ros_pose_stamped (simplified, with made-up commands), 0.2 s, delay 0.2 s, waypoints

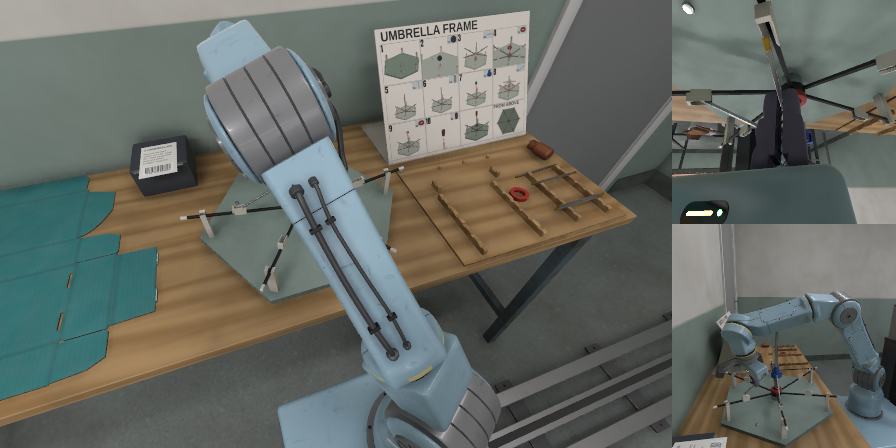R 568 113 860, -23 -13 -96, 50 -87 0, 3. Base. Camera 14 159 1267, 63 -22 -75, -33 -95 0
pose: {position: {x: 0.5679, y: 0.1133, z: 0.8599}, orientation: {x: 0.958, y: 0.256, z: -0.128, w: 0.035}}
gripper: {position: 0.0027}
base: {forward: 0.0000, left: 0.0000, turn_left: 0.000}

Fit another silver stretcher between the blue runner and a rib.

pose: {position: {x: 0.5679, y: 0.1130, z: 0.8541}, orientation: {x: 0.958, y: 0.254, z: -0.128, w: 0.034}}
gripper: {position: 0.0000}
base: {forward: 0.0000, left: -0.0002, turn_left: 0.000}
